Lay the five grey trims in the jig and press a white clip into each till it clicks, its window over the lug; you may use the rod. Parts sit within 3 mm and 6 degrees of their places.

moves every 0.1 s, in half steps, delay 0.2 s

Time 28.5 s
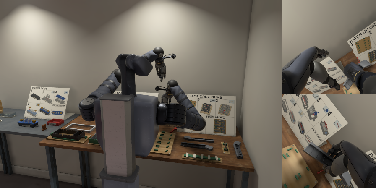C515 R542630628498600498485502599031t516524624i521570625m504570625r487570622l472567609e584630554 L538574635500600500476500403096t515512623i521394624m504394625r487393622l472396602e462561592

R447580479500522498500
R455580481500516498500
R462576485500512498500
R468572486500508498500
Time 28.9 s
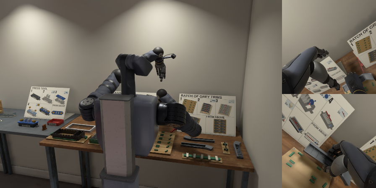C515 R531645623499600500513500599031t516524624i521570625m504570625r487570622l472567609e578639552 L538574636500600500476500403096t515512623i521394624m504394625r487393622l472396602e462561592

R478566491500506500500t498516496r501496499
R487558495
R495540497
R500518498
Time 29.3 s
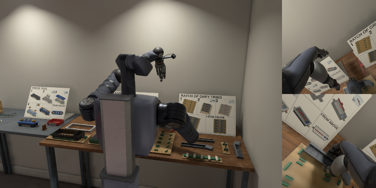C515 R524662621500600500521500598031t515524624i521570625m504570625r487570622l472567609e573649546 L538574636500600500476500403096t515512623i521394624m504394625r487393622l472396602e462561592

hold
R500500500
hold
R500506500499502498500
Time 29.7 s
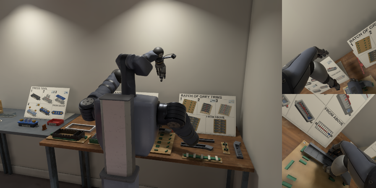C515 R524666620500600500521500598031t515524624i521570625m504570625r488570622l472567609e573650545 L538574636500600500476500403096t515512623i521394624m504394625r487393622l472396602e462561592

R499516498
R499522498500502498500
R500524500
R500518500
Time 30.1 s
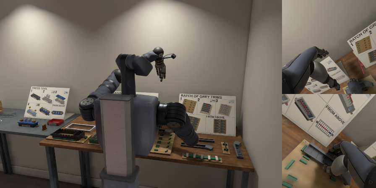C515 R524669620501600500522500598031t515524624i521570625m504570625r488570622l472567609e573651544 L538574636500600500476500403096t515512623i521394624m504394625r487393622l472396602e462561592

hold
R500502500
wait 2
Rt500508499i500495499m500498500r500498499
Rt501500500i500500501m500500501r500499500
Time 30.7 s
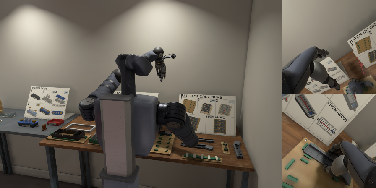C515 R524671620501600500522500597031t515524624i521569625m504570625r488570622l472567609e573651544 L538574635500600500476500403096t515512623i521394624m504394625r487393622l472396602e462561592

Rt500499500i500502500m500502500r500502500l500502500
Rt500498500i500503500m500503500r500503500l500503500
Rt500497499i500504499m500504499r500504500l500505500
Rt500496500i500506500m500504500r500505500l500509500
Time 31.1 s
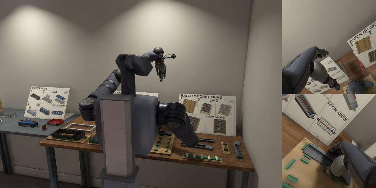C515 R524671620501600500522500597034t515521625i521571626m504571625r488572622l472568609e573651544 L538574635500600500476500403096t515512623i521394624m504394625r487393622l472396602e462561592

Rt500496500i500506500m500503500l500509500
Ri500505500l500506500
R500488500t500499500i500504500m500501500
R500464500e504484517
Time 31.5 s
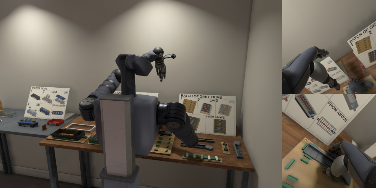C515 R524671620501600500522500597044t515517624i521577625m504575625r488577622l472579609e573651544 L538574635500600500476500403096t515512623i521394624m504394625r487393622l472396602e462561592

R500448500i500499500e503478523
R500448500e499478522
R498462500i500498500
R500482500
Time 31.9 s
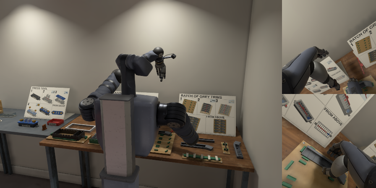C515 R524663620501600500522500597045t515517624i521578625m504576625r488577622l472579609e573649546 L538574636500600500476500403096t515512623i521394624m504394625r487393622l472396602e462561592

R500496500
hold
hold
R500494500 L500494500
R500482500e500482502 L500482500e500482500
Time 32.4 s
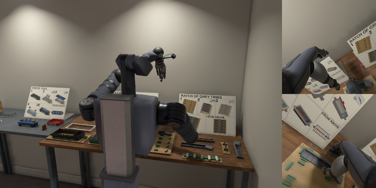C515 R524660620501600500522500597044t515517624i521577625m504576625r488577622l472579609e573647548 L538574636500600500476500403096t515512623i521394624m504394625r487393622l472396602e462561592

R500464500e500464500 L500464498e500466500
R498452500e500454502 L499452498e500454500
R499452498e500456502 L499452498e502454499
R500458498e500458500 L500458500e500458500
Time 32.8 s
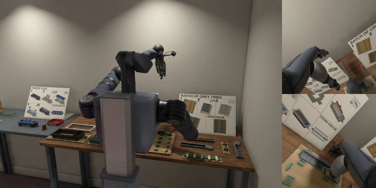C515 R524654620501600500522500597044t515517624i521577625m504576625r488577622l472579609e573643549 L538569636500600500476500403096t515512623i521394624m504394625r487393622l472396602e462557591

R500472500e501466496 L502472500e497468503
hold
R500500500
L498500501
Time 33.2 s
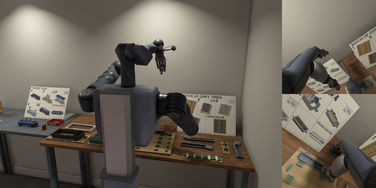C515 R524647620501600500522500598044t515517624i521577625m504576625r488577622l472579609e573634548 L538561635500600500476500403096t515512623i521394624m504394625r487393622l472396602e462548592

hold
hold
hold
Rt500496501i499506501m500494497r500497499
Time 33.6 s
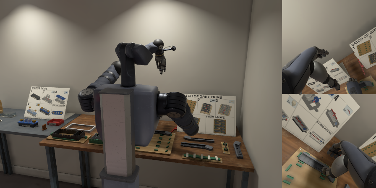C515 R524647620501600500522500597044t515517624i521577625m504576625r488577622l472579609e573634548 L538561636500600500476500403096t515512623i521394624m504394625r487393622l472396602e462548592

Rt500486502i497516502m501479485r500482491l502491499
Rt500477500i495524500m502469465r502465470l504473489
Rt500476498i495521497m502476458r502468453l506462468
Ri497513497m501490467r502483459l505471456
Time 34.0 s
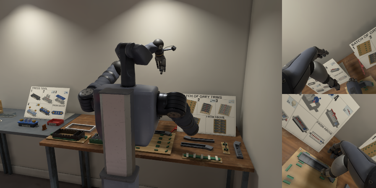C515 R524647620501600500522500597052t515508626i519589627m504561615r488565616l473573609e573634548 L538561636500600500476500403096t515512623i521394624m504394625r487393622l472396602e462548592

Rm501498487l502488465
Rm500500494l500499484
Rr500500498l501500497
Rr500500498l501500498
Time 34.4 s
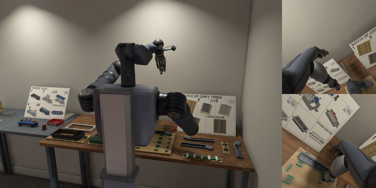C515 R524647620501600500522500597070t515488623i516605624m506544577r490539570l479538564e573634548 L538561636500600500476500403096t515512623i521394624m504394625r487393622l472396602e462548592

Rr500500498
Rr500500498
R502500500500498500500t500508501i499497501r500501498l500501498
R512504503499486496500t500516501i499488501
R525508508498470489500t500516501
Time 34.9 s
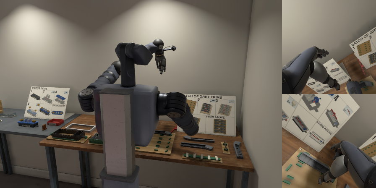C515 R524647620501600500522500598070t515488623i516604624m506544574r490539567l479538561e573634548 L538561636500600500476500403096t515512623i521394624m504394625r487393622l472396602e462548592

R537512511498454481500t500513500i500489500
R547516511499444477500t500514500i500490500
R551518512503440478500t500514500i500489500
R551516512505438479500t500513500i500489500
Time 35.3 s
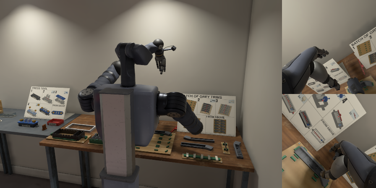C515 R532649622514599501491500600042t515509624i515588626m506544574r490540566l479539560e582630546 L538561636500600500476500403096t515512623i521394624m504394625r487393622l472396602e462548592

R551516510509438480500t500510500i500489500
R551518510511438480500t500508500i500488500
R552520508512440482500t500499500i500497500
R553520509514440483500t501506499i501491499m500500498r500500498l500500499
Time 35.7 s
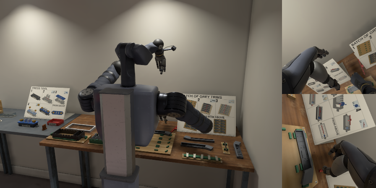C515 R543653625526595516448500585020t515523624i515574626m506544574r490540566l479539560e594625538 L538561636500600500476500403096t515512623i521394624m504394625r487393622l472396602e462548592

R552536508516442485500t500503500i500495500m500500501r500500499l500499500
R543550508515448489500t501505499i501493499m500500499l500500499
R528556505510468492500t500500501i500499500m500500501r500500501l500500501
R512550501505488497500t500499500
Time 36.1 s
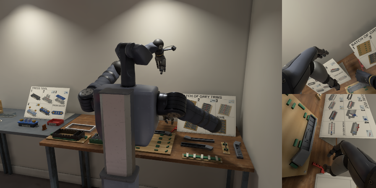C515 R553660628525590537418500557013t515527624i515567625m506543574r490540565l478539559e602622531 L538561635500600500476500403096t515512623i521394624m504394625r487393622l472396602e462548592

R502532500
R500512500
hold
hold
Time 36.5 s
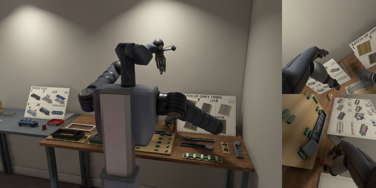C515 R555667629524589540415500552014t515526624i516567625m506543574r490540566l478539560e602623529 L538561636500600500476500403096t515512623i521394624m504394625r487393622l472396602e462548592

R504514507500498498500
R507528514
R505534512 L500500500
R503530505
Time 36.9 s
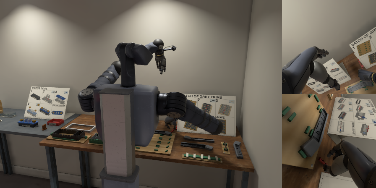C515 R556669629524588540414500551014t515526624i516567625m506543574r490540566l478539560e601624529 L538561635500600500476500403096t515512623i521394624m504394625r487393622l472396602e462548592

R501518502
R500506500
Ri499501500
hold
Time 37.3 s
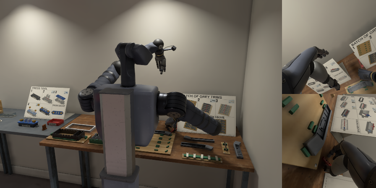C515 R556674631524588541414500551014t515526624i515567625m506543574r490540566l478539560e600625530 L538561635500600500476500403096t515512623i521394624m504394625r487393622l472396602e462548592

Rt500503500i500497500
Rt500504500
Ri500496500
Rt500504500i500495500
Rt500503500
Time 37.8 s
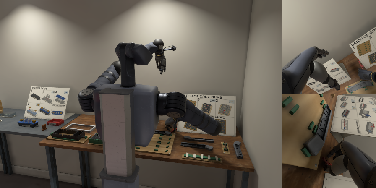C515 R556674631524588541414500551010t515529624i515566625m506543574r490540566l478539560e600625530 L538561635500600500476500403096t515512623i521394624m504394625r487393622l472396602e462548592

Rt500503500i501494500
Rt500503501i501493500
Rt500503500i501493499
Rt500504500i501491499
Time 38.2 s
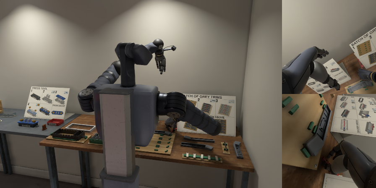C515 R556674631524588541414500551006t515532624i515563626m506543574r490540566l478539560e600625530 L538561635500600500476500403096t515512623i521394624m504394625r487393622l472396602e462548592

Rt500505500i501492499
Ri501493500
Rt500502499i501494498l501500499
Rt501506497i502490496m500500498r500500497l501500498
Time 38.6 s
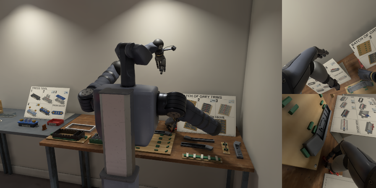C515 R556674631524588541414500551000t515536625i516558627m506543574r490540566l478539560e600625530 L538561635500600500476500403096t515512623i521394624m504394625r487393622l472396602e462548592

Rm500500497l501500497
R500506498t502510497i502490497m500500497r500500497
R487504501498494500500t501509498i501492498m500500497r500500497l501500497
R470504503498488500500m500500497r500500497
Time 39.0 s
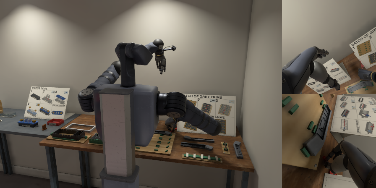C515 R556674631524588541414500551000t515536624i516556625m506544572r490540564l479539558e600625530 L538561635500600500476500403096t515512623i521394624m504394625r487393622l472396602e462548592

R458504504500486500500m500500497r500500497l500500498
R457504506500486500500m500500497r500501497l500500498
R455504506498484500500i501493498m500500497l500501498
R455504506498484500500
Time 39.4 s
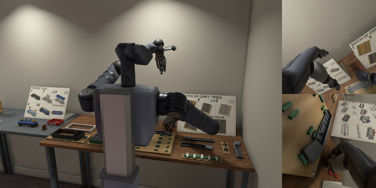C515 R549674632520588543410500543000t514535625i516554625m506544568r490540560l479539554e597626533 L538561635500600500476500403096t515512623i521394624m504394625r487393622l472396602e462548592

R456504504498484501500m500501498r500501499l500501499
R457504506500484500500
R457504506500484500500e484496523
R462506505500486500500r499501499l500501499
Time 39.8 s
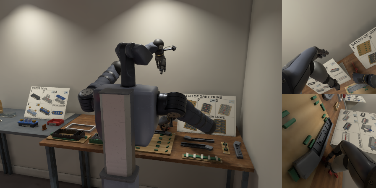C515 R541674633516588544406500534000t514535625i516553626m506544565r490541558l479540553e594626536 L538561635500600500476500403096t515512623i521394624m504394625r487393622l472396602e462548592

R477506503
R490506500498496500500
hold
hold
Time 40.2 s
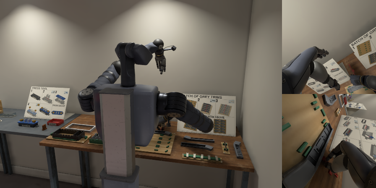C515 R535674634513588546404500527000t514535625i516553626m506545565r490542557l478541552e592626540 L538561635500600500476500403096t515512623i521394624m504394625r487393622l472396602e462548592

Rt501509498
Rt501504499i500500499m500500502r500500502l501500501
Rt501494499i499512500m500499505l501499504
Rt501487499i499519500m500499507r500500505l501498506
Rt501486499i499520500m500500504r500499503l500499503
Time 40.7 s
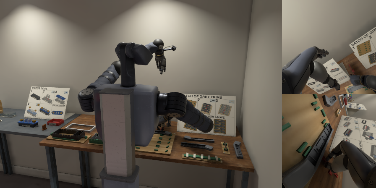C515 R534674634512588546403500526001t514534625i516554625m506544567r490542559l479541553e592626541 L538561635500600500476500403096t515512623i521394624m504394625r487393622l472396602e462548592

Rt501487500i499519500m500500502r500499503l500500502
Rt500491500i499514500m500500502r500500502l500500502
Ri499510500r500500502
R500500500t501496500m500500502r500500502
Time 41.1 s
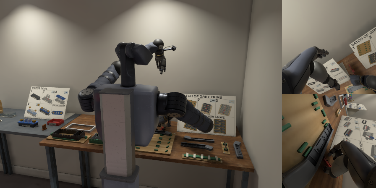C515 R534674634512588546403500526023t515520624i515574624m506544572r490541563l478540557e591626541 L538561635500600500476500403096t515512623i521394624m504394625r487393622l472396602e462548592

R502480500496506501500t501506500i501497500r500499502
R503460503491514504500t502515499i502487500m500500498r500500499l501500498
R508460508482530508500t501521497i502481498m500500497r500500497
R514476511470546513500m500500497l501500497
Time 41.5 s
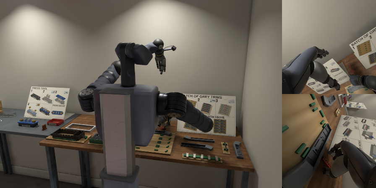C515 R534671634513589543404500529026t515520624i515578625m506544574r490541565l478540559e592625541 L538561636500600500476500403096t515512623i521394624m504394625r487393622l472396602e462548592

R515482514467554517500t499490501i499505501m500500502r500500502l500500502
R515486514469554519500r500500502l500500502
R517488514472554524500r500500502
R517488514475556527500m500500501r500500502l500499501
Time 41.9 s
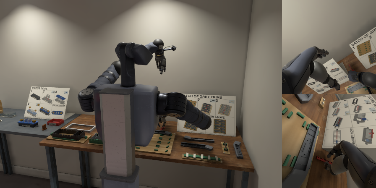C515 R537667636514597519419500559011t515530623i516568624m506544572r490541564l479540558e590623545 L538561636500600500476500403096t515512623i521394624m504394625r487393622l472396602e462548592

R517492514477556529500
R517496514480554530500
R515502516484554533500
R512508517486554534500
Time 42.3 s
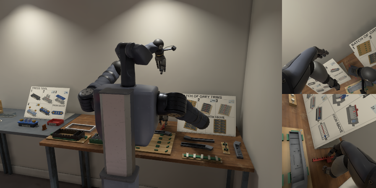C515 R541665639493600497453500589023t515520624i515573625m506544574r490541566l478539559e587624547 L538561635500600500476500403096t515512623i521394624m504394625r487393622l472396602e462548592

R512512517489554537500
R512512517495554538500
R511516515499554537500
R509516514502554535500e495532470
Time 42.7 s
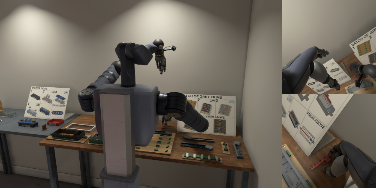C515 R542666642465594497492500600023t515520624i515573625m506544574r490541566l478539559e586629543 L538561636500600500476500403096t515512623i521394624m504394625r487393622l472396602e462548592

R507514514505550532500
R505512512506542528500
R503508505504524517500
R500502502
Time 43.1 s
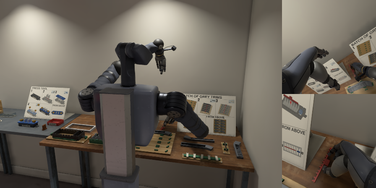C515 R543669646447584513525500597023t515520624i515573625m506544574r490541566l478539559e585634539 L538561635500600500476500403096t515512623i521394624m504394625r487393622l472396602e462548592

R498500500500502500500
hold
hold
R500512500
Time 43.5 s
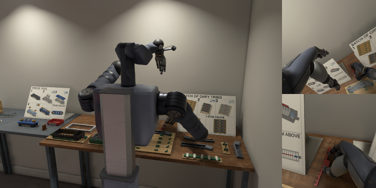C515 R543669646444581518532501595023t515520624i515573625m506544574r490541566l478539559e583637536 L538561636500600500476500403096t515512623i521394624m504394625r487393622l472396602e462548592

R502524500500502498500
R502528499
R500524500
R500514500
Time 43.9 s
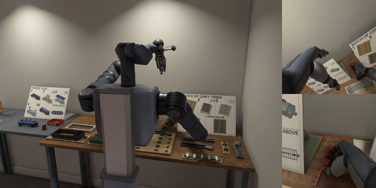C515 R544673646445581519533500595023t515520624i515573625m506544574r490541566l478539559e583637536 L538561636500600500476500403096t515512623i521394624m504394625r487393622l472396602e462548592

hold
hold
Rt499500501
Rt499503500i499497500
R499506498t499504500i499496500
